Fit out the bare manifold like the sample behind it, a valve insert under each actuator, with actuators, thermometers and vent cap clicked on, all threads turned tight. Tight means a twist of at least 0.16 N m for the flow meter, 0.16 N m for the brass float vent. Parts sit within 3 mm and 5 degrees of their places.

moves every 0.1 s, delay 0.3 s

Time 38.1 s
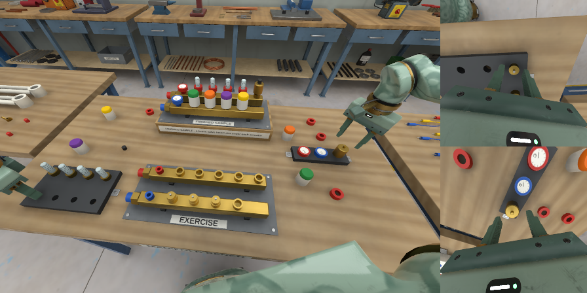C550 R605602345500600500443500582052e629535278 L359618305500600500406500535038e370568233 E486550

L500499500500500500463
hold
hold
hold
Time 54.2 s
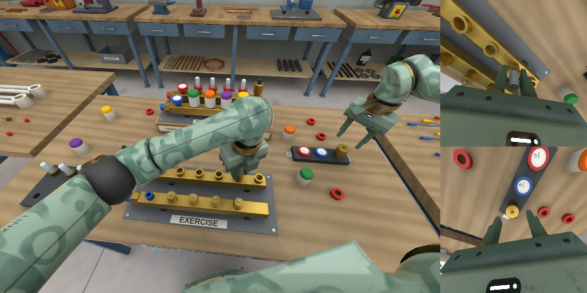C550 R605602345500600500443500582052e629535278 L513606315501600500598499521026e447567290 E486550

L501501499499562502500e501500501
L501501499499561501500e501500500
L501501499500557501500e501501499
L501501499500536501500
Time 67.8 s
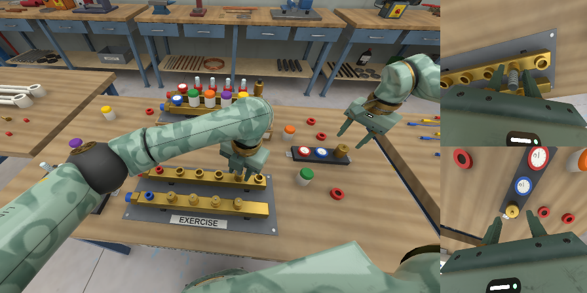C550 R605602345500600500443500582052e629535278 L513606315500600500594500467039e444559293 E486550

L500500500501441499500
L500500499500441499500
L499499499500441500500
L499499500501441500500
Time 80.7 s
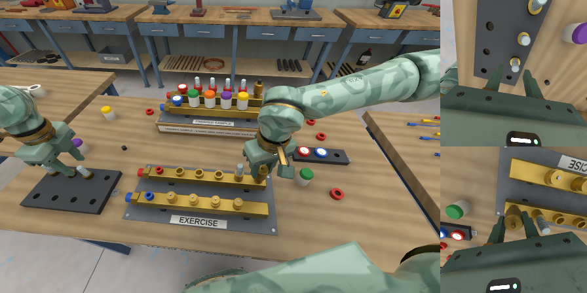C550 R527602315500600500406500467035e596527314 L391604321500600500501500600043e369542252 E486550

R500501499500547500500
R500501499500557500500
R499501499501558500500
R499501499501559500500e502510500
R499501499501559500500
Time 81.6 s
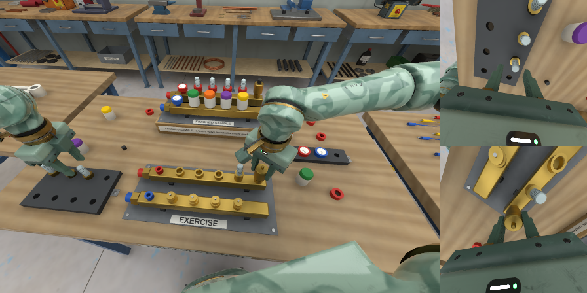C550 R527602315500600500442500582035e598535314 L391604321500600500501500600043e369542252 E486550

R499501500501559500500
R499501500501559500500
R499501500501558500500
R499501500501558500500
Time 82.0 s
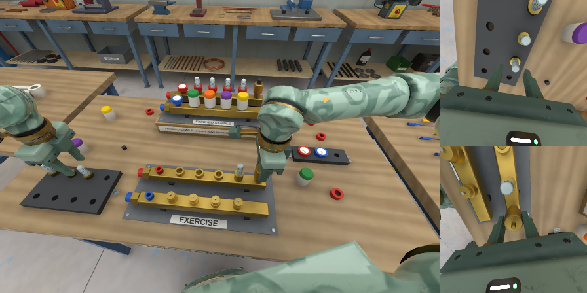C550 R527602315500600500512500599035e599539314 L391604321500600500501500600043e369542252 E486550

R499501501500558500500
R499501501500558500500
R499501501501559500500
R499501501500559500500
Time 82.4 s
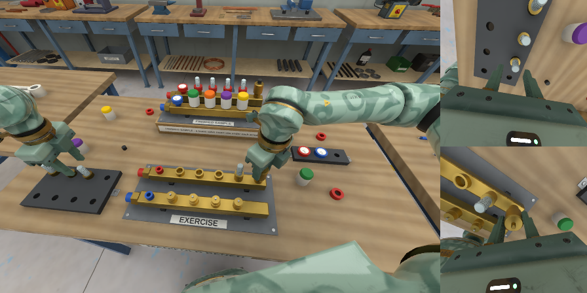C550 R527602315500600500583500556035e599545313 L391604321500600500501500600043e369542252 E486550

R499501501500558500500
R500501501500558500500
R500501500500559500500e499512498
R500501500500555500500
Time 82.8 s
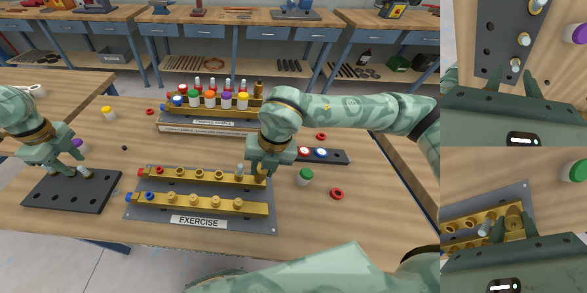C550 R527602315500600500594500465035e599552312 L391604321500600500501500600043e369542252 E486550

R500501500500535500500
hold
R500501500500503500500
hold
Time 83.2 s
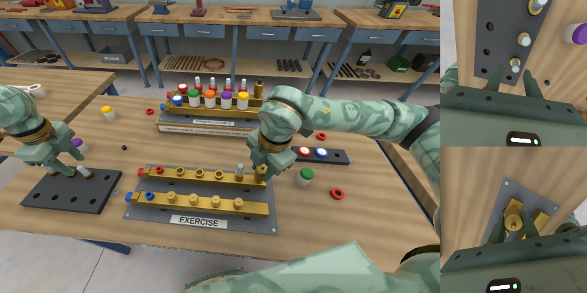C550 R527602315500600500541500409035e599556311 L391604321500600500501500600043e369541252 E486550

hold
R500501500500500500513
hold
hold
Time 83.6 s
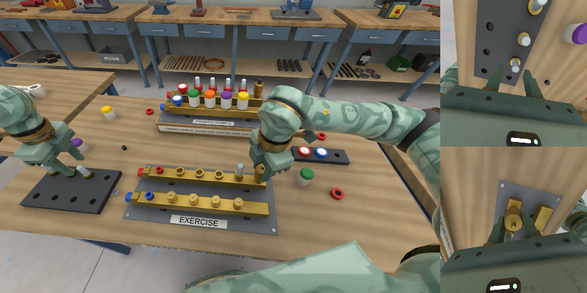C550 R527602315500600500536500407035e599556311 L391604321500600500501500600043e369542252 E486550

hold
R500499500500496500500
R500498500500477500500
R500496500500457500500
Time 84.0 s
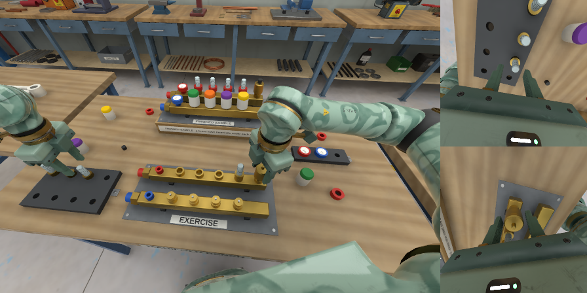C550 R527602315500600500536500407048e599557311 L391604321500600500501500600043e369541252 E486550

R500496499500446500500
R500498499500444500500
R500500499500444500500
R501500500500445500500
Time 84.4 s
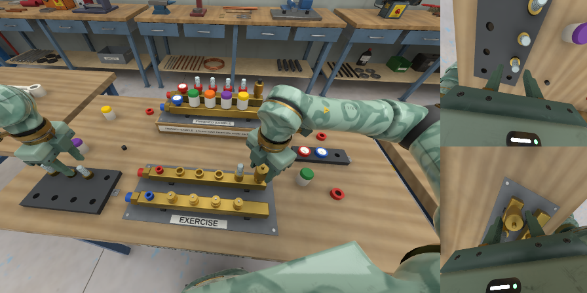C550 R527601315500600500571500430048e599552312 L391604321500600500501500600043e369541252 E486550

R501500500500444500500
R500499500500444500500
R500499499500444500500
R500500499500445500500
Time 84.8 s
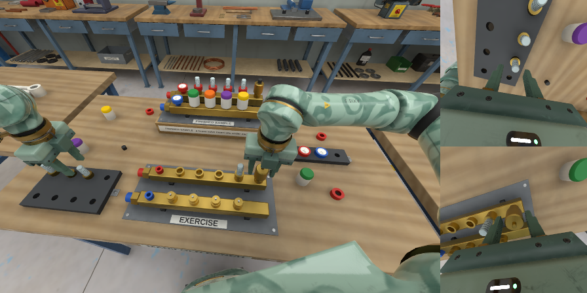C550 R527601315500600500600500504048e599546313 L391604321500600500501500600043e369541252 E486550

R501500499500445500500
R500499500500444500500
R500499500500444500500
R500500500500444500500
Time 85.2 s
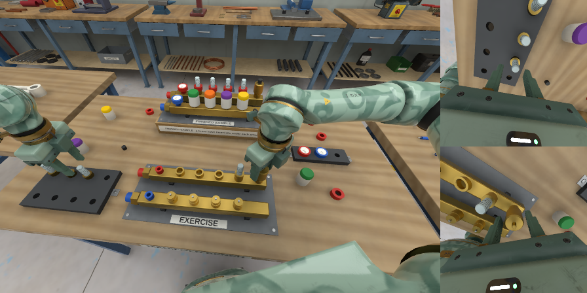C550 R527601315500600500565500576048e599541313 L391604321500600500501500600043e369541252 E486550

R501500499500444500500
R501499499500444500500
R500499499500445500500
R500500500499445500500
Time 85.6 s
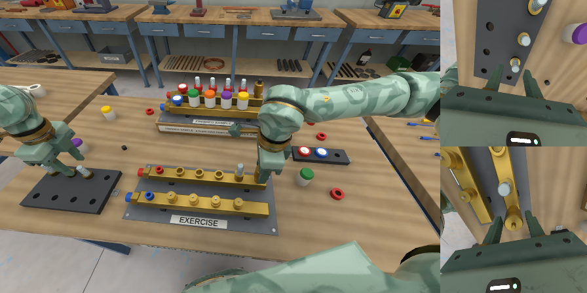C550 R527602315500600500487500599048e599536314 L391604321500600500501500600043e369541252 E486550

R500500500499444500500
R500499500500444500500
R500499499500444500500
R500500499500448500482
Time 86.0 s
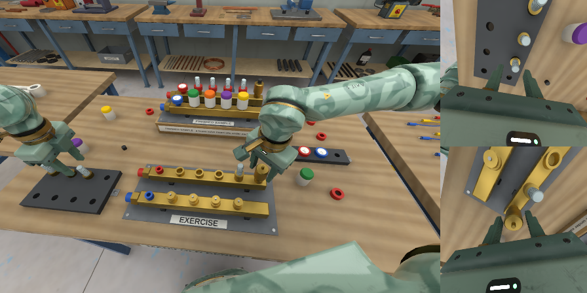C550 R527601315500600500419500559048e598532314 L391604321500600500501500600043e369541252 E486550

R500500500500467500500
R501499500500488500500
R500499500
R500499500500504500500
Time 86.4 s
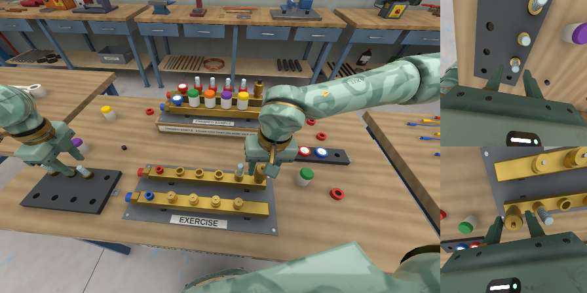C550 R527601315500600500401500486035e597528314 L391604321500600500501500600043e369542252 E486550

R500499500500525500494
R500499500500547500500
R500499500500558500500e503508499
R500499500500560500500
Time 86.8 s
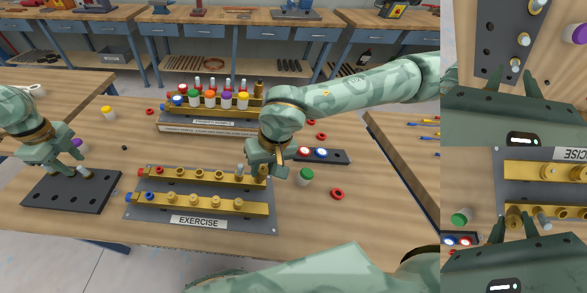C550 R527601315500600500401500488035e597529314 L391604321500600500501500600043e369542252 E486550

R500499500500560500500
R500499500500560500500
R500499500500560500500
R500499500500560500500
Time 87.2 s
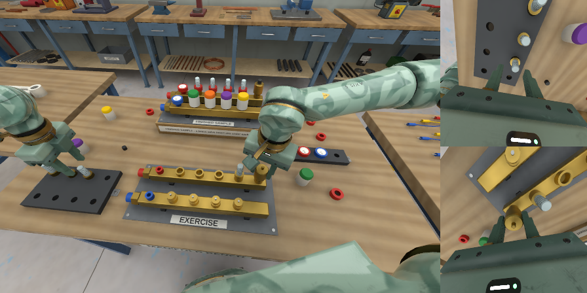C550 R527602315500600500424500565035e598534314 L391604321500600500501500600043e369542252 E486550

R500499500500560500500
R500499500500560500500
R500499500500560500500
R500499500500560500500
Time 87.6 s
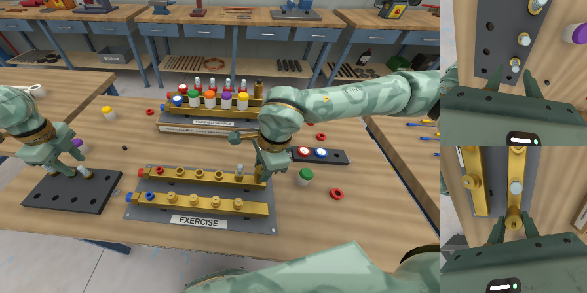C550 R527602315500600500492500600035e599538314 L391604321500600500501500600043e369542252 E486550

R500499500500560500500
R500499500500560500500
R499499500500560500500
R499499500500560500500
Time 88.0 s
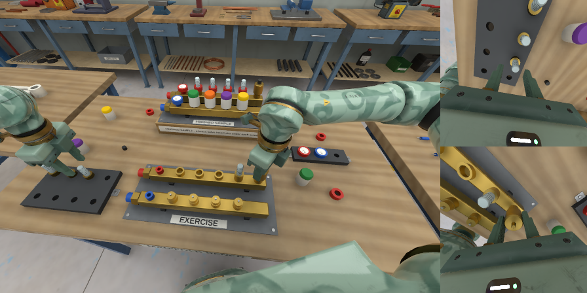C550 R527602315500600500579500561035e599545313 L391604321500600500501500600043e369542252 E486550

R499499500500560500500
R499499500500560500500
R499499500500560500500
R499499500500560500500
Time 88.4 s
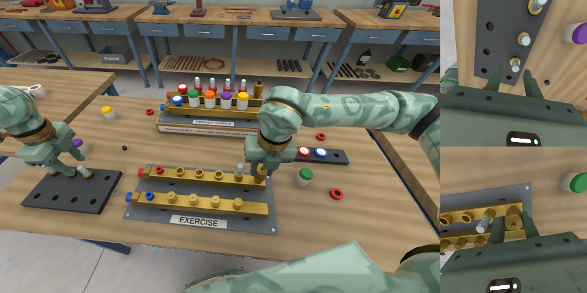C550 R527602315500600500597500478035e599551312 L391604321500600500501500600043e369542252 E486550

R499499500500559500500
R499499500500555501500e499511498
R499499500500536501500
hold
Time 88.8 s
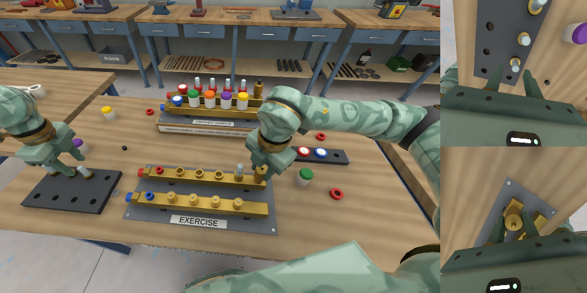C550 R527602315500600500544500410035e598557311 L391604321500600500501500600043e369542252 E486550

hold
hold
R499499500500500500513
hold
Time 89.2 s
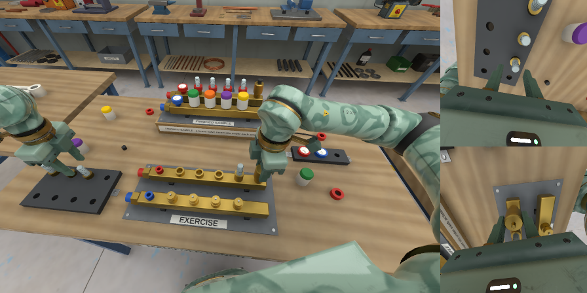C550 R527602315500600500503500400035e598559310 L391604321500600500501500600043e369542252 E486550

hold
hold
R500500499500495501500
R500500499500475500500
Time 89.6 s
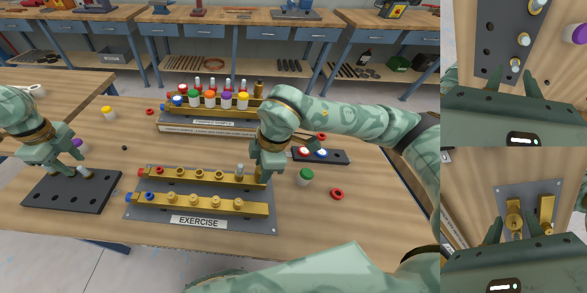C550 R527602315500600500503500400048e598558310 L391604321500600500501500600043e369542252 E486550

R500499499500453500500
R500499500500442500500
R500500500500441500500
R500500499500441500500
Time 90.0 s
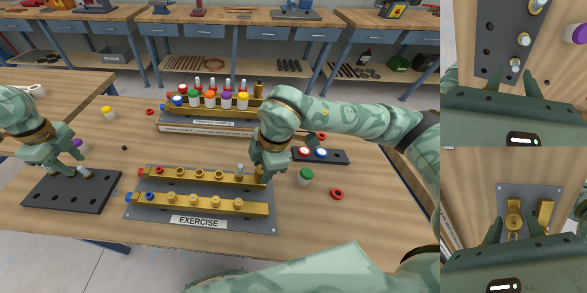C550 R527602315500600500537500407048e598556311 L391604321500600500501500600043e369542252 E486550

R501499499500441500500
R501499499500441500500
R500499500500441500500
R500499500500441500500
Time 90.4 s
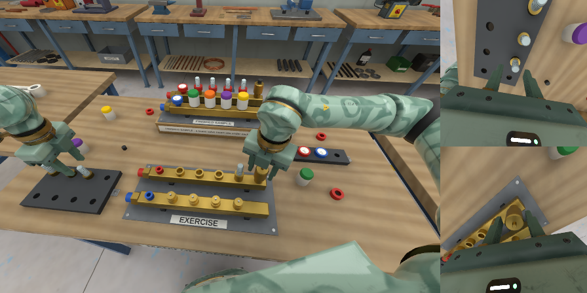C550 R527602315500600500595500469048e599549312 L391604321500600500501500600043e369542252 E486550

R500500500500441500500
R501500499500440500500
R500499499500441500500
R500499499500441500500
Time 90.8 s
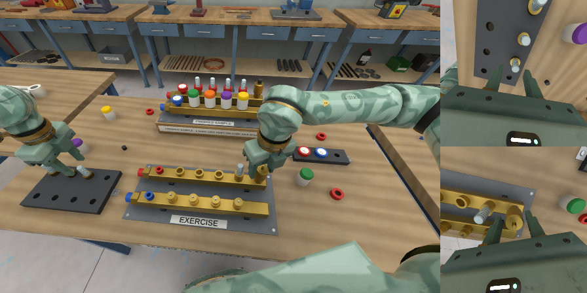C550 R527602315500600500585500553048e599544313 L391604321500600500501500600043e369542252 E486550

R500499500500440500500
R500499500500440500500
R500500500500441500500
R500500500500441500500
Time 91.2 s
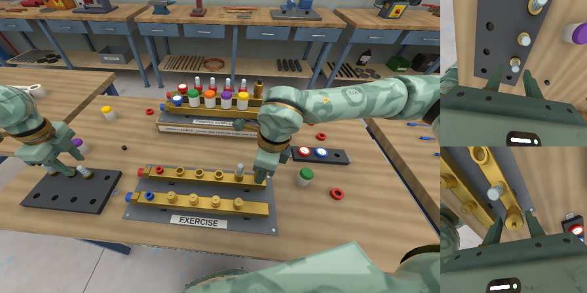C550 R527602315500600500513500599048e599538314 L391604321500600500501500600043e369542252 E486550

R501499499499440500500
R501499499499441500500
R500500500500441500500
R500500500500441500500
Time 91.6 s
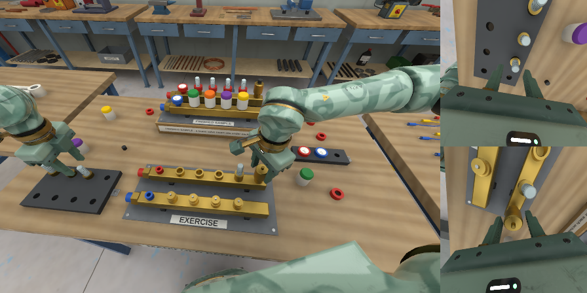C550 R527602315500600501441500581048e598535314 L391604321500600500501500600043e369542252 E486550

R500499499500445500482
R500499500500465500500
R500500499500486500500
R500500500
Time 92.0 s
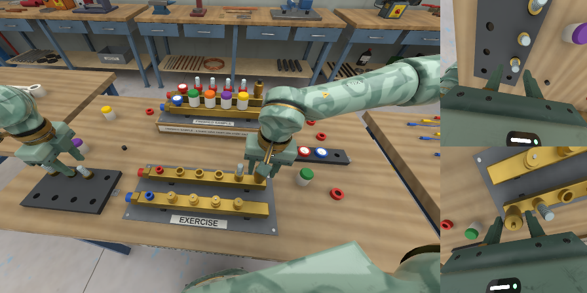C550 R527602315500600500400500498048e597529314 L391604321500600500501500600043e369542252 E486550

R500499500500500500500
hold
R500499500500505500494
R500499500500525500500
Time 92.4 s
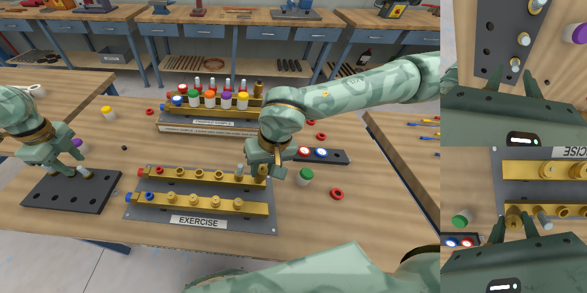C550 R527602315500600500401500485035e597528314 L391604321500600500501500600043e369542252 E486550

R500499500500547500500
R500499500500557500500
R500499500500559500500
R500499500500560500500
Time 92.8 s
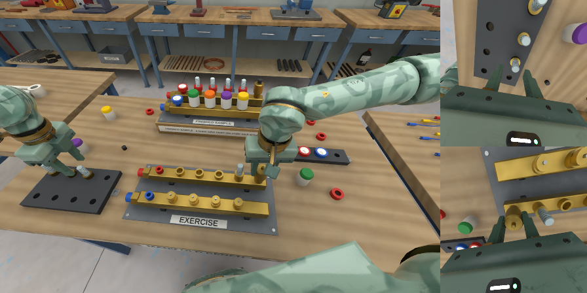C550 R527602315500600500402500521035e597530314 L391604321500600500501500600043e369542252 E486550

R500499500500560500500
R500499500500560500500
R500499500500560500500e502509499
R500499500500560500500
